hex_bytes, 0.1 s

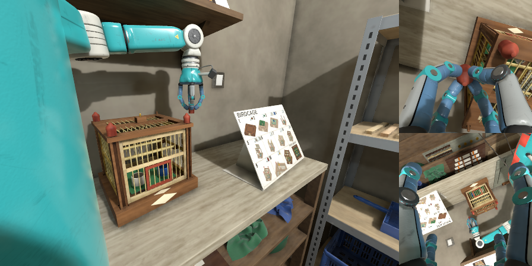R 355 -81 -92, -48 77 42, -71 -62 33, 126, tips 0 -73 123, 72 0 123, 0 72 123, -72 0 123. L -30 65 566, 0 100 -1, 15 -1 -99, 15, tips 0 14 122, 15 0 123, 0 -15 123, -14 0 123. Base. Head 55 16. Camera 353, 0 28 96, 100 0 0

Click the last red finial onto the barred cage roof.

80080080080080080000080080080080080080080080080080080080075F71D7FC80B806760FFE800800800800800800800800800800800800800800800800800
